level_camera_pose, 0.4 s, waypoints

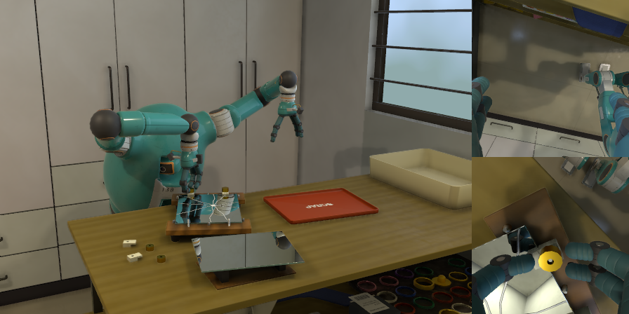R -157 576 1723, 1 100 0, 31 0 95, 29, tips 0 -24 130, 12 22 130, -12 22 131. L 210 469 2117, 0 100 1, -79 0 -61, 126, tips 0 75 145, 12 -74 147, -12 -74 147. Base. Camera 640, 0 26 97, 100 0 0
R461644681501600500531500595029t500500500i500500500m500500500 L552617779500600501421500439126t500500500i500500500m500500500 B500500500

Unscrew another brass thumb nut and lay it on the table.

R461645681501600500531500595018t500506499i500495500m500495500 L552617779500600500421500439126
